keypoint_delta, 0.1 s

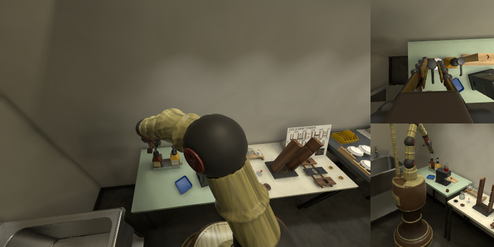R -185 658 530, -3 91 42, 99 -1 11, 28. Base. Camera 1746, 0 67 74, 100 0 0

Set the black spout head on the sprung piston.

R477522499515496512492497505 B500500500
